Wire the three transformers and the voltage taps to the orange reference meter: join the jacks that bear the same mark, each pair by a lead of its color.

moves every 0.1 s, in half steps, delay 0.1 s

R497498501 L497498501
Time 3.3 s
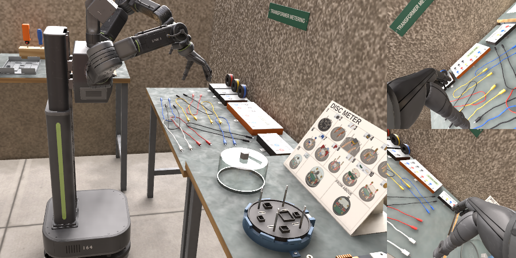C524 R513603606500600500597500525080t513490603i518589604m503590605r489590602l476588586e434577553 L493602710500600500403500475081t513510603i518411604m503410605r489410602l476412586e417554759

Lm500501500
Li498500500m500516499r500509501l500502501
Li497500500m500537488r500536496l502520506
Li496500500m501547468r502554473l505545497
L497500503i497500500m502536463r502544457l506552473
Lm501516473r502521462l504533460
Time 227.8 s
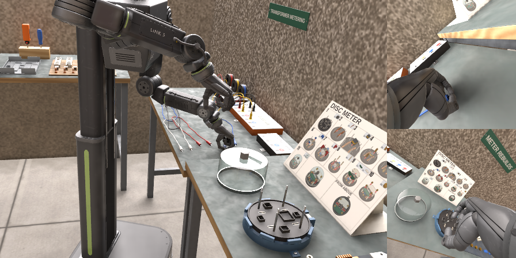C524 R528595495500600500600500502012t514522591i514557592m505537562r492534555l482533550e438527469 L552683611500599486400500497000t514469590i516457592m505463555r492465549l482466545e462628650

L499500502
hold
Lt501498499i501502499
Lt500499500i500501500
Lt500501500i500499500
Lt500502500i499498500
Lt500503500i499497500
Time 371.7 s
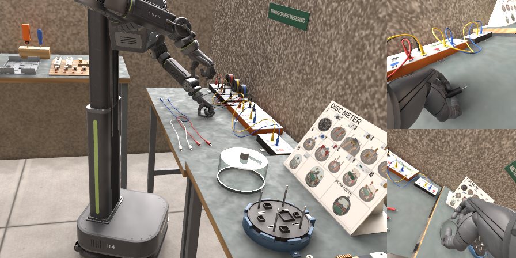C524 R518595570500600500600500502012t514522591i514557592m505537562r492534555l482533550e428527544 L533683700497585447400500505009t515476590i515446591m505464562r491466555l482467550e459613767

Li500504500
Lt499498500i500504500
Li500504500
Lt499501500i500501500
Lt500497499i501504499m500500499r500500499
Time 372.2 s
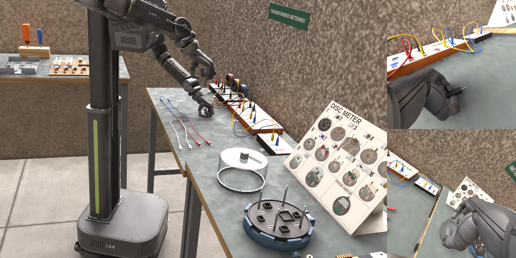C524 R518595570500600500600500502012t514522591i514557592m505537562r492534555l482533550e428527544 L533683700497585447400500505003t515473590i515451591m505464562r491466555l482467550e459613767

Lt500494497i501507497m500500497r500500497l500500498
Lt500492496i501508496
L498494504t500492496i501508496m500500497
L498484504t500492497m500500497r500500498l501500498
L499468502t500493498i501506497r500500498
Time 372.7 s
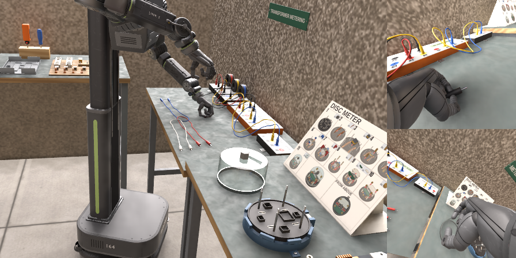C524 R518595570500600500600500502012t514522591i514557592m505537562r492534555l482533550e428527544 L533683700497585447400500505001t515472589i515453591m505463559r491466553l482467548e459613767

L497458501t500496499i501504499m500500497r500500498l501500498
L497452501t500497499i500503499r500500498l500500498
L497454501m500500498r500500498
L499468502i501504498m500499499r500499498l500499499
L499482502
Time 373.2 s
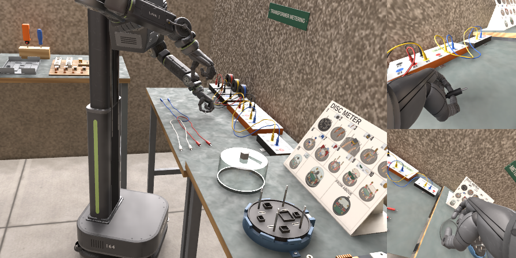C524 R518595570500600500600500502012t514522591i514557592m505537562r492534555l482533550e428526544 L533675701497585447400500505002t514472590i515452592m505463555r492466550l482467545e458610770

hold
hold
hold
L506492505507506499500t501495498
L517484510514512498500t501493497i501507496r500499499l500500499
